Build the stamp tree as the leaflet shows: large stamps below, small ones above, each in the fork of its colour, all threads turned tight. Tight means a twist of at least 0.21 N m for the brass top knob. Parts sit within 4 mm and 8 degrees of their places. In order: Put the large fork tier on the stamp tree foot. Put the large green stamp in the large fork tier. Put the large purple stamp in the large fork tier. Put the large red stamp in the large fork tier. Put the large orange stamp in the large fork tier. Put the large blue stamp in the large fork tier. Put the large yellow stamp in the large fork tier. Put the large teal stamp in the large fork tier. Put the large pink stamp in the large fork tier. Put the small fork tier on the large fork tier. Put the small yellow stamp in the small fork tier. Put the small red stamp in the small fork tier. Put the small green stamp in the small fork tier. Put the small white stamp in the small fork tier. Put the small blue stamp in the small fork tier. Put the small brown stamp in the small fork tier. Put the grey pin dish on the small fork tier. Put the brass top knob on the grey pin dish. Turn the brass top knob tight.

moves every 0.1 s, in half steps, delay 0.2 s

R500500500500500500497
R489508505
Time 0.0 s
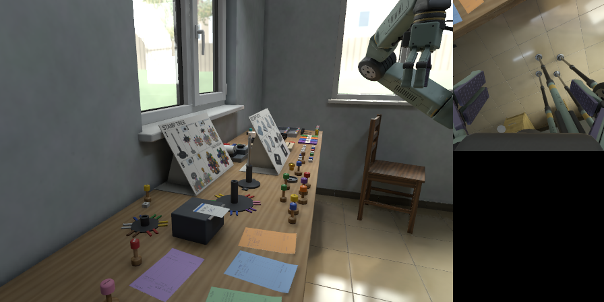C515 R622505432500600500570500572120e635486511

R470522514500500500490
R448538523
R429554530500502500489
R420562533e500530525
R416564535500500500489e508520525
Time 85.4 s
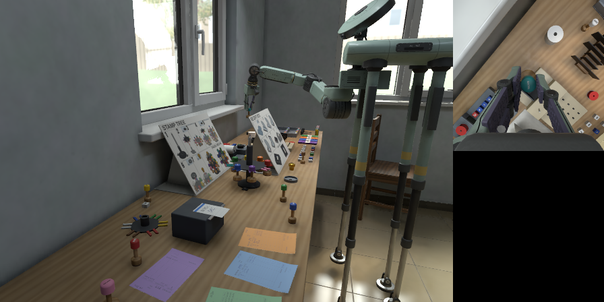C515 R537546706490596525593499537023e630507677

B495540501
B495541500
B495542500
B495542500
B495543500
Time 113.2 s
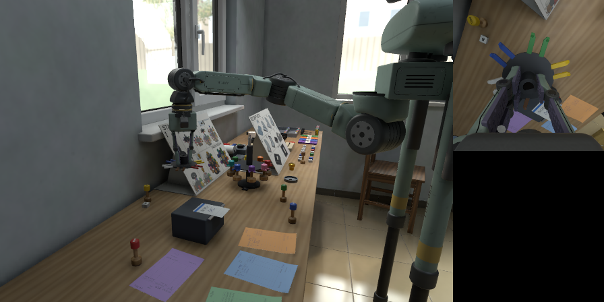C515 R471559475499600500596501529024e555509508

R573466570500474498500
R571468571500474498500
R571470571500474500500
R574472572500472500500
R573476570500474498500
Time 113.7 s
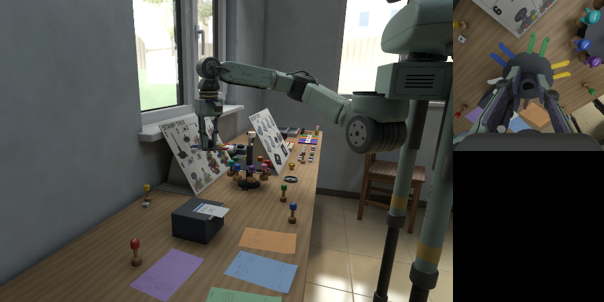C515 R489551492500600500587500550024e577507517

R574480572501474498500e573500511
R574484572501474498500e581480500
R576488572500474498500e582482498
R574492572500474500500e574502500
R568496567500476500500
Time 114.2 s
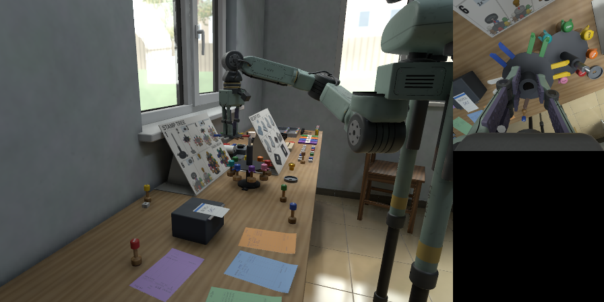C515 R510545512500600500572500570024e599506520

R555498554500480500500
R538500538500486500500
R519500520501492498500
R506500507
R500500500
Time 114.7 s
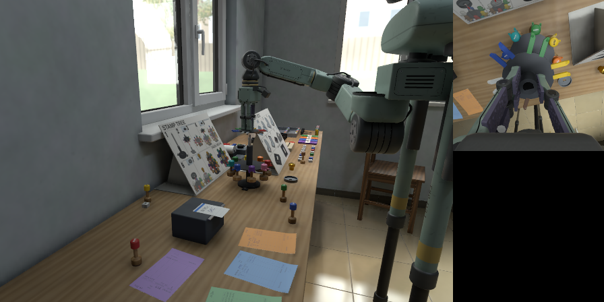C515 R524545526500600499558501582024e611509520

hold
R500502498
R498510500500502500500e504496499
R498520500e507490496
R500524500500502500500e509490496
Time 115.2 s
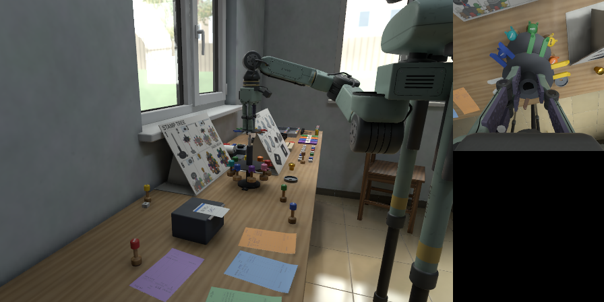C515 R524546527501600500558500581024e611509520

R500522500e507494496
R498516500e506498499
R498514500
R500512500
R500510500
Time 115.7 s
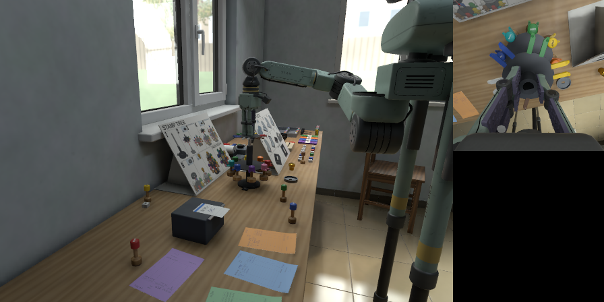C515 R524551527501600500558500581024e612507519

R500506500
hold
hold
hold
R500512500
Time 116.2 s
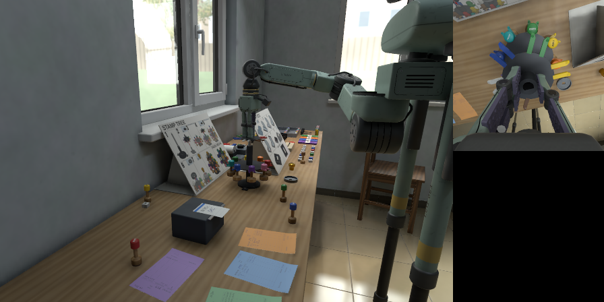C515 R524553527501600500558500581024e612508520

R500526500
R500530500
R500526500
R498520500
R498514500
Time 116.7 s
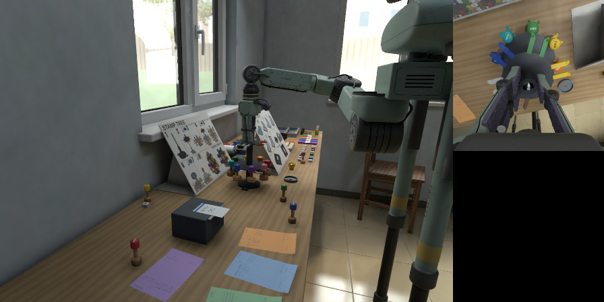C515 R524558527501600500558500581024e613511520

hold
hold
R500502500500500500516
hold
hold
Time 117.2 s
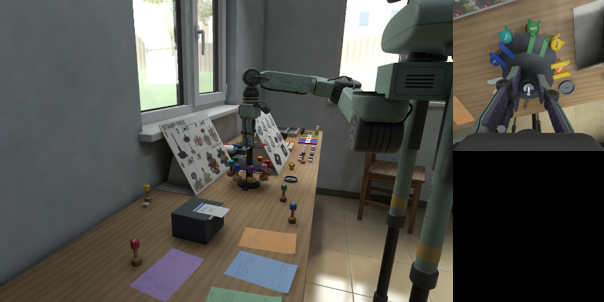C515 R524560527500600500558500581025e613512521

hold
hold
hold
R500496500
R500478500
R498456500
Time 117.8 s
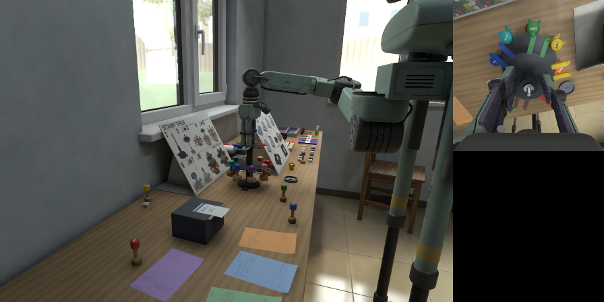C515 R524560527500600500558500581041e613512521

R495448497
R493452496500500502500
R483460492
R474470488503500503500
R462480481503498505500
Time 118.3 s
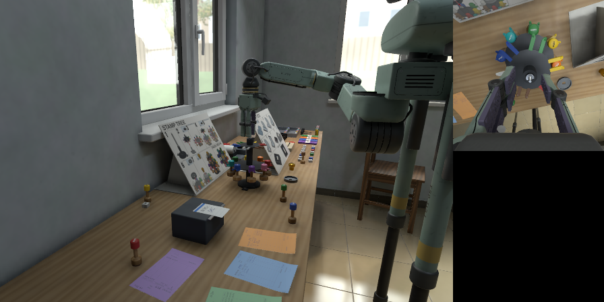C515 R523549526499600500558500581041e611506519

R453490477503498505500
R439498470506498507500
R429506464507498511500
R422514460507496513500
R419520458509496512503
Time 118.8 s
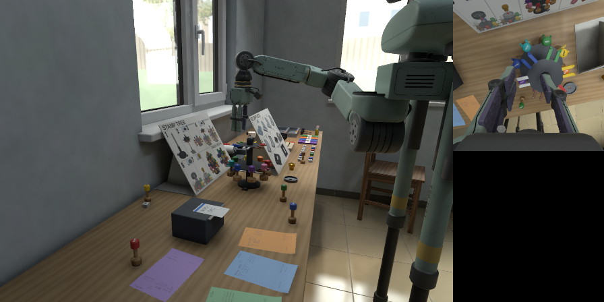C515 R510545520494600504557500582041e600504519

R415526457509496512500
R410532454508496515500
R410536454508496515500
R408540455510496514500
R411540456510496514500
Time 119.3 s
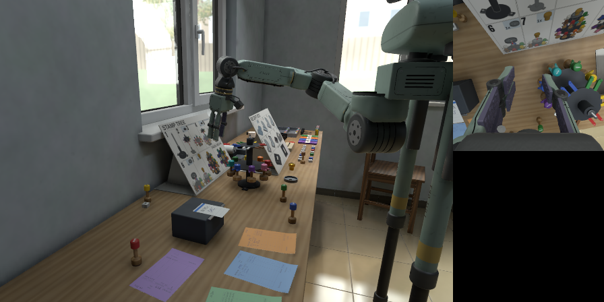C515 R487552508483598511554500584044e583506518

R413540456508496515500
R413540456508496515500
R411540456508496515503
R411540456508496515500
R410540454508496515500
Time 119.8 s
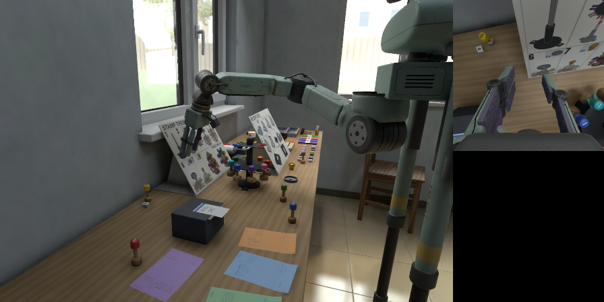C515 R463563495471594518551500586044e564511514

R413540456508496515500
R417538459508496515500
R436530469505498513500
R457520478504498509500
R479508491
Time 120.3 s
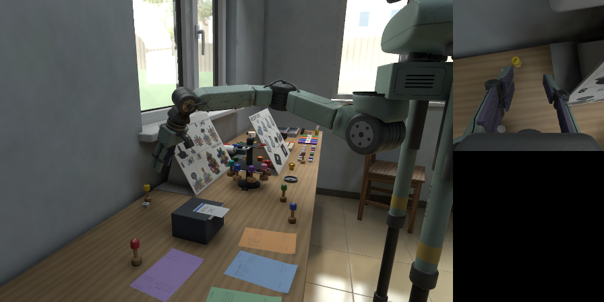C515 R440573483459588523548500588047e547517505

R494502500
hold
hold
hold
hold
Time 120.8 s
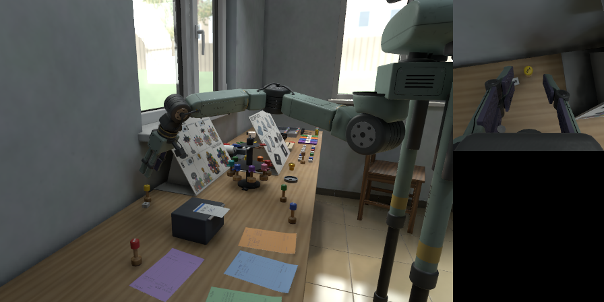C515 R436575481456587524548500588047e545517504

R493520504500500500494
R485540508500500500489
R478554512
R476554512
R478548512
R484534508
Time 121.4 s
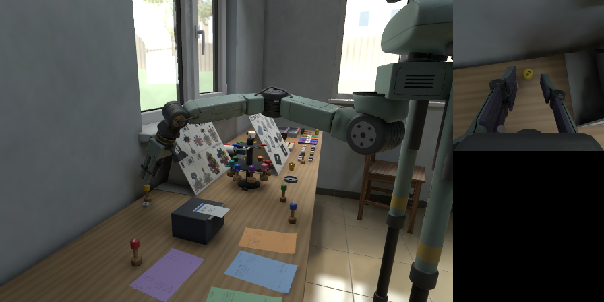C515 R432584483457587524548500588036e542523503

R491518504
hold
hold
R502498500500500500465
hold
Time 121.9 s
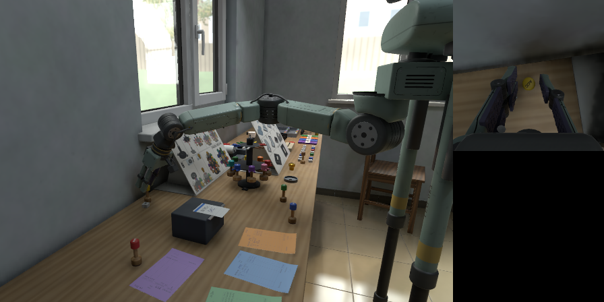C515 R429590484456587524548500588036e540526502

hold
hold
hold
hold
hold
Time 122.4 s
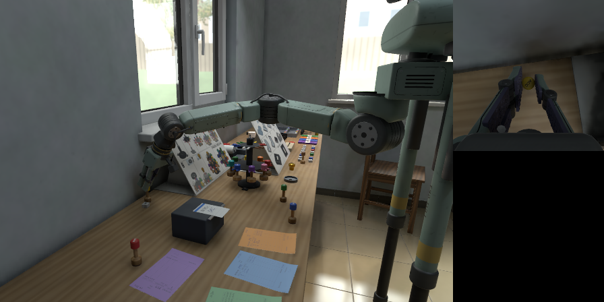C515 R429590484456587524548500588020e540526502

hold
R502498500
R509480496
R520456489
R532434482
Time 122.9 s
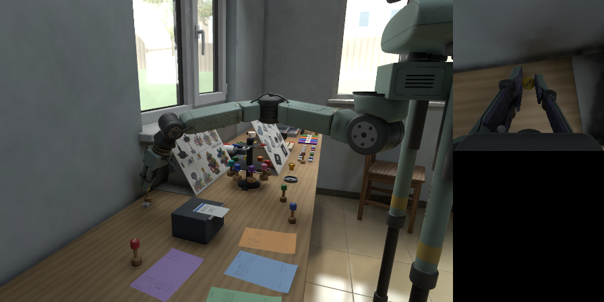C515 R431587484456587524548500588019e541525502

R542422477500500500500
R541426483
R537440491500502498500
R536448497500504498500
R538454505500506500500
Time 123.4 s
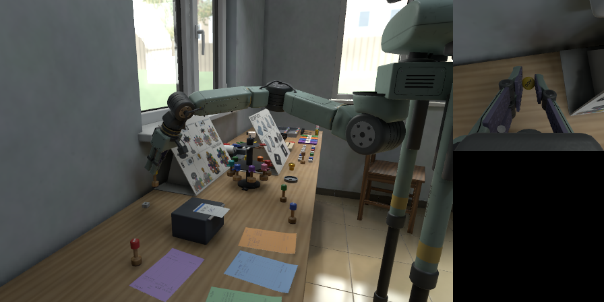C515 R440570480456587524548500588019e548513505

R543458514500508500500
R545462522500510500500
R550468529500514498500
R557470537500516498500
R566468549500520500500e557488523
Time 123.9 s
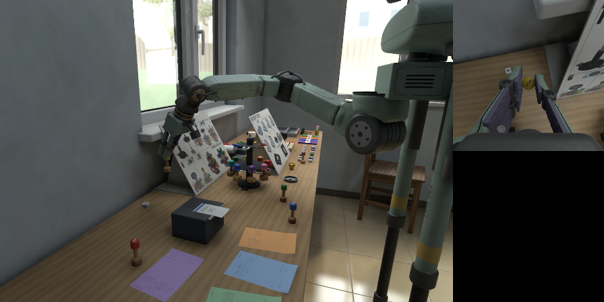C515 R452559484458587528555500583019e558506509

R577466561500524500500e564510531
R585464567500526498500e569510530
R584464565500526498500
R584464565500526498500
R585464567500526500500
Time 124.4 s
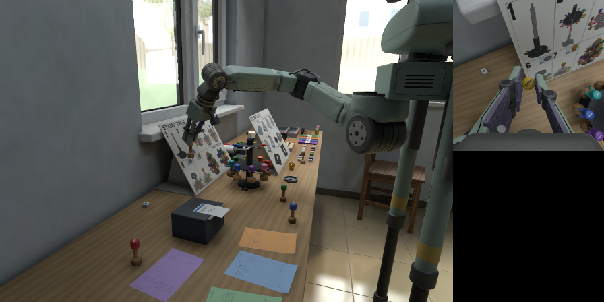C515 R473550500465587536572501570019e576505516

R584464565500526498500
R582464564500524498500
R577470559500522498500
R569476555502522500500
R564484550502520500500
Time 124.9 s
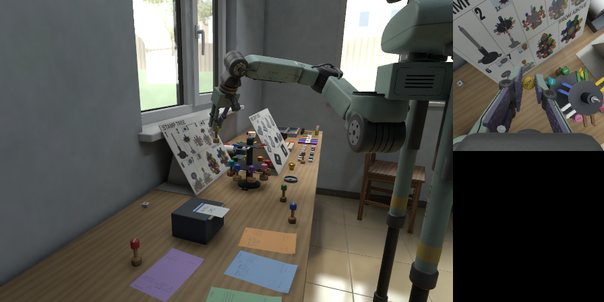C515 R495540518474587542586501552019e597500517

R562490548500520498500
R562496548500520498500e547506498
R562500548500518500500
R564506548500518500500
R564512548500520500500
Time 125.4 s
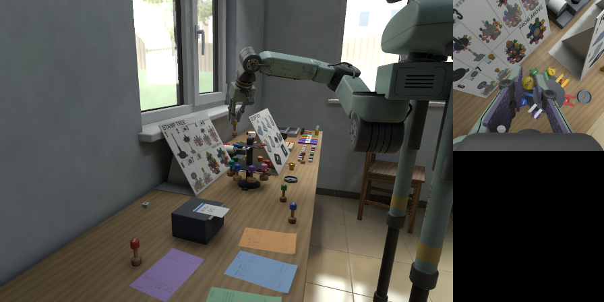C515 R514538533483587547594501534019e611500517

R564518548500520500500
R564522548500518498500
R553522540500516498500
R541518531502514500500
R523510517
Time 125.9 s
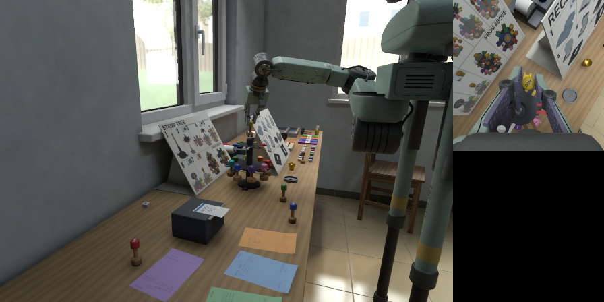C515 R530543545491587549598500518019e624503515

hold
hold
hold
R498518499
R497538495
R495546489
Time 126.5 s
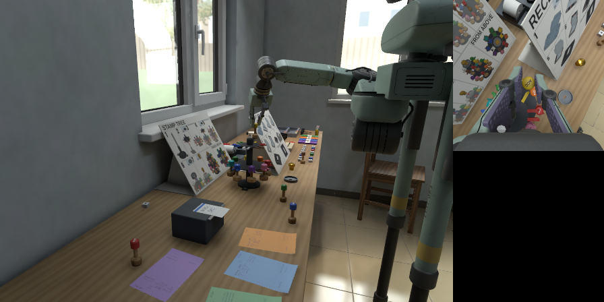C515 R532545546492587549599500516019e626504515

R494544485
R493532481
R492522477
R490514476
R490510476
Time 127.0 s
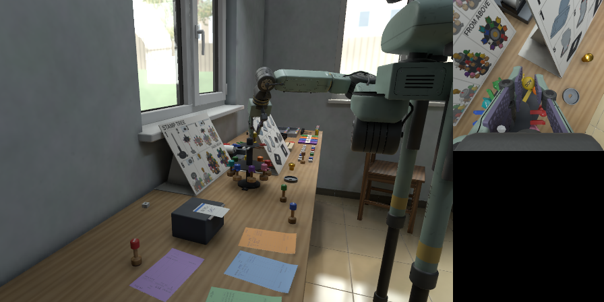C515 R530555542492586550599500516019e625507516

R493510481
R497512488
R499508494
hold
hold
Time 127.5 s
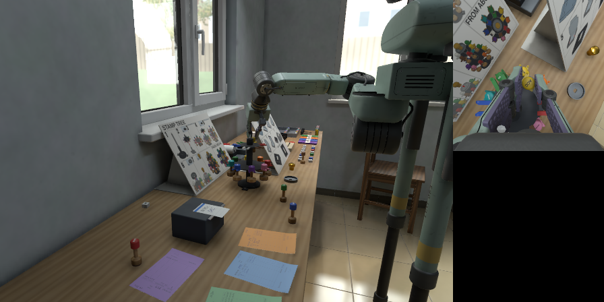C515 R528558537492586550599500516019e623508517

R500500500500500500511
hold
hold
hold
R500498498
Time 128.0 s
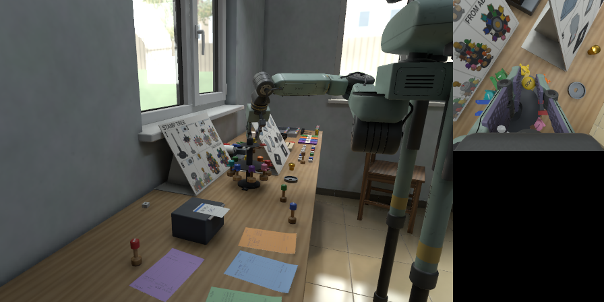C515 R528558537492586550599500516030e623508517

R501480489e498500500
R501464481e499488496
R499458478498500500500e495482495
R494462483
R482472494498500499500
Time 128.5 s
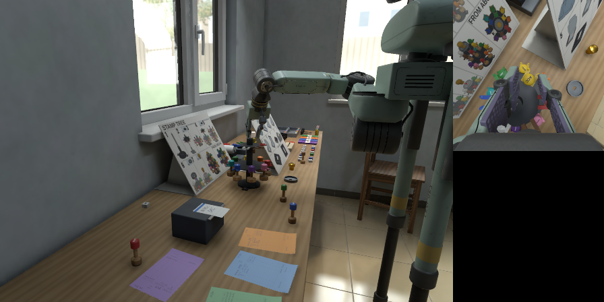C515 R529553535492587549599500516030e623506516

R468484504498500499500
R456494513496500499500
R451500517496500499500
R453502510496500499500
R458504498496500499503
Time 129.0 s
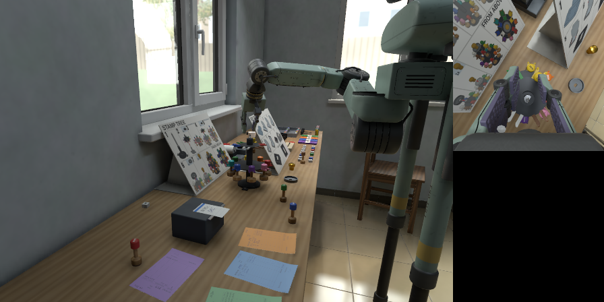C515 R521548535493588546599500516030e613503518

R459506485496500501500
R459510475496500501500
R459512461494500500500
R461512450494500500500
R459514436494500500500
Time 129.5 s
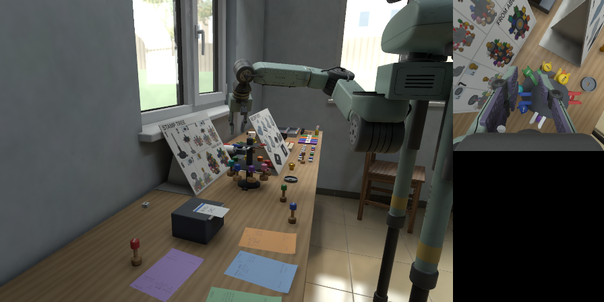C515 R508550530494591542599500516033e601503519

R459518426492500500500
R456520414491500498503
R454520408491500498500
R455520404492498500500
R455522402490500500500e427514489
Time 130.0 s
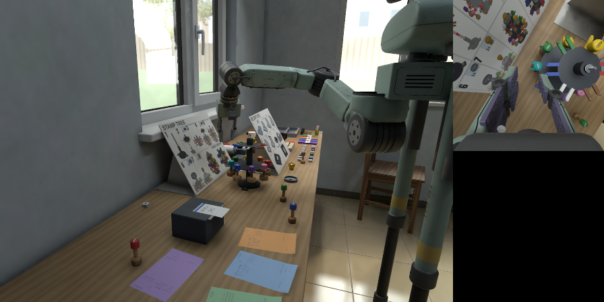C515 R498554512495593536599499515036e585503518

R456522406489500499500
R454522406489500499503
R453520403489500499500
R455520404492500500500
R453522403492498500500
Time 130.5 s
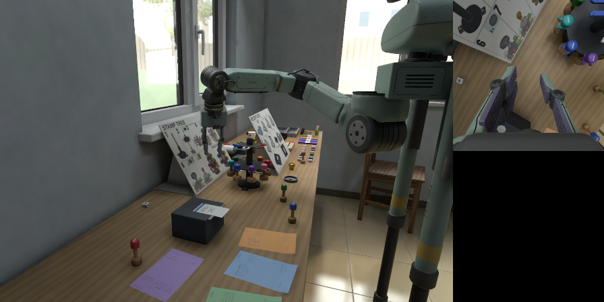C515 R486560485496596528599500516039e564506512

R453522404489500499500
R455520404489500499500
R455520404490500500503
R453520403490500500500
R453520404492500500504
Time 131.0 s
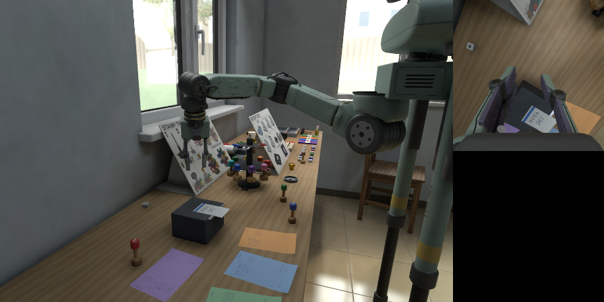C515 R472566456498598519599500515039e544510501

R455522402492498500500
R456520406490498500500
R453520404490500500500
R454522406490500500500
R455522404490500500503
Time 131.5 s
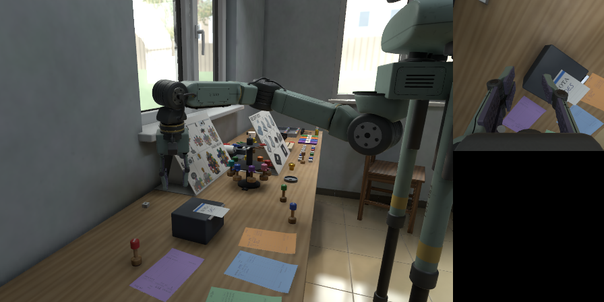C515 R461571432499599511599500516043e527515484

R453520404492500500500
R454518406492500500500
R458520414492500500500
R466516430492500502500
R476510454494500501500
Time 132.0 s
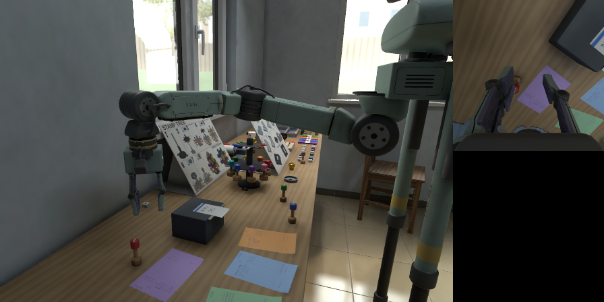C515 R449577406500600503599499516046e515521463

R488504476
hold
hold
hold
R498498500
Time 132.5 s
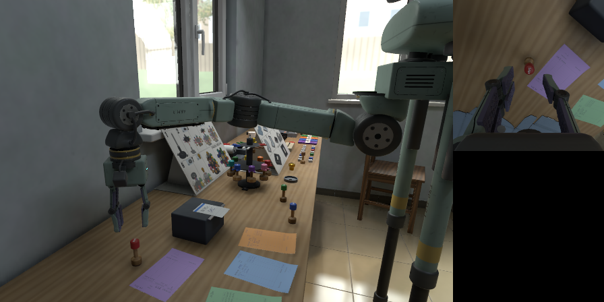C515 R445579397500600500599500516046e513522457

hold
R500508500500500500494
R502524500
R502540501500500500489
R502548501
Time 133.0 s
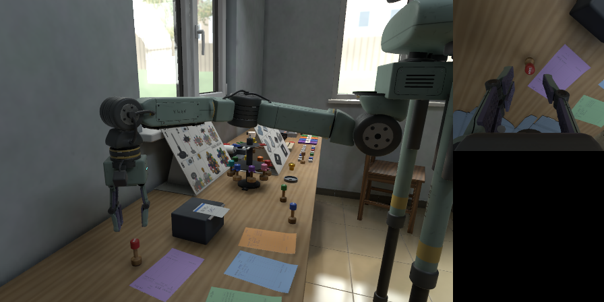C515 R445580397500600500599500516046e513523457

R502546500
R502536500
R500526500
hold
hold
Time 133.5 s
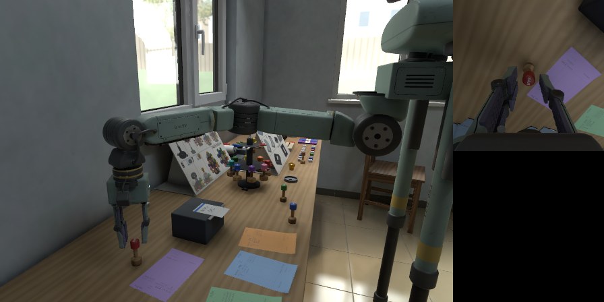C515 R446591397500600500599500516035e513528458

R502498500500500500465
hold
R500500500
hold
hold
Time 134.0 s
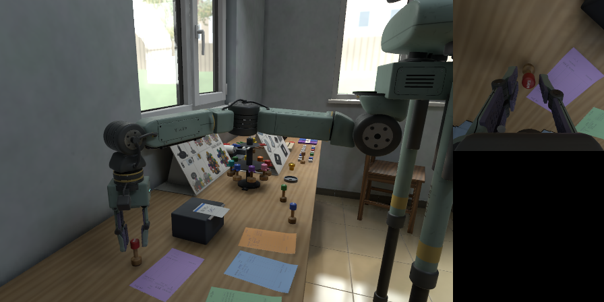C515 R446592397500600500599500516028e513528458

hold
hold
hold
R500496500
R500476500
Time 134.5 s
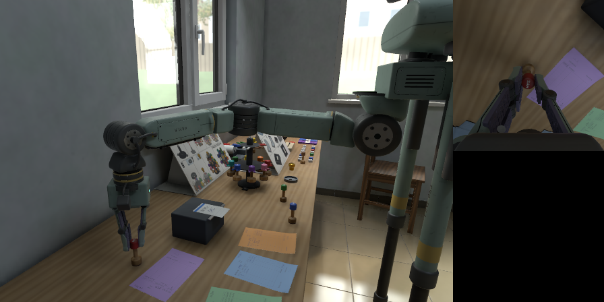C515 R445592397500600500599500516019e513528458

R500452500
R500430500
R502420500
R507422494
R511432493
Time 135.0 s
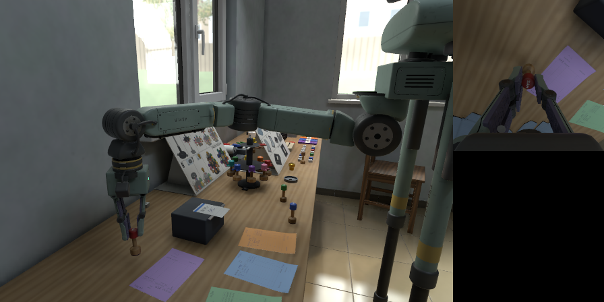C515 R445580397500600500599500516019e513522458

R518444489
R523446486
R530448480
R537452476e504484501
R549452467e507480502
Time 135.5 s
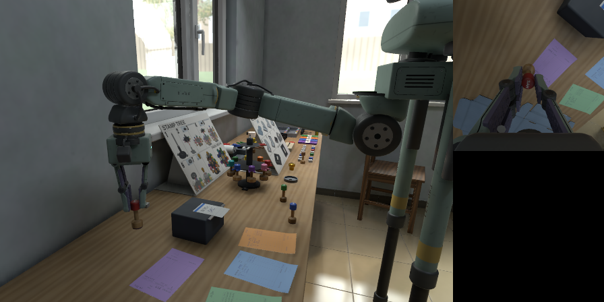C515 R450563395500600500599500516019e515513457

R561452462500498500500
R571448455
R576442450
R578444449
R578444449
